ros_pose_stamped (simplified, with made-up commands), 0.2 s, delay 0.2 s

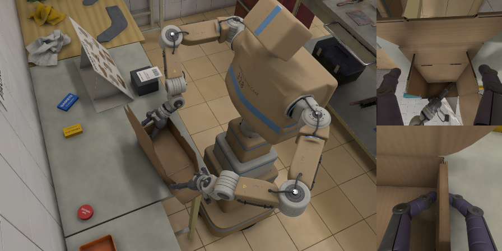R 530 -122 21, 71 5 -71, 12 -99 4, 5, tips 0 -10 145, 0 11 146. L 436 165 50, 9 -64 -77, 99 13 0, 126, tips 0 76 145, 0 -76 146. Base. Camera 728 680 1189, -28 -53 -80, -91 42 5
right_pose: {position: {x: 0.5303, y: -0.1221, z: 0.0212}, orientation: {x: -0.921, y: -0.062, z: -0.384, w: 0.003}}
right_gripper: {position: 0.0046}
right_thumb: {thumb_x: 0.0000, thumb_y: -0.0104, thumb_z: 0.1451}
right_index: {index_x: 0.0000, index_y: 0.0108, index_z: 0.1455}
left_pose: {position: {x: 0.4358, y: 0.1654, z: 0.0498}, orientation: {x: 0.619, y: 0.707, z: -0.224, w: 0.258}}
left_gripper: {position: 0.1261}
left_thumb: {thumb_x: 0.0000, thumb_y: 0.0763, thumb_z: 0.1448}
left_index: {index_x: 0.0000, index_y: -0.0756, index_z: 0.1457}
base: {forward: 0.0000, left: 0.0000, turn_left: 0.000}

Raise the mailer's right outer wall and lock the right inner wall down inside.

right_pose: {position: {x: 0.5323, y: -0.1223, z: 0.0206}, orientation: {x: -0.922, y: -0.062, z: -0.383, w: 0.003}}
right_gripper: {position: 0.0004}
right_thumb: {thumb_x: 0.0000, thumb_y: -0.0044, thumb_z: 0.1425}
right_index: {index_x: 0.0000, index_y: 0.0003, index_z: 0.1416}
left_pose: {position: {x: 0.4379, y: 0.1651, z: 0.0489}, orientation: {x: 0.619, y: 0.707, z: -0.224, w: 0.258}}
left_index: {index_x: 0.0000, index_y: -0.0757, index_z: 0.1457}
base: {forward: 0.0002, left: 0.0000, turn_left: 0.000}
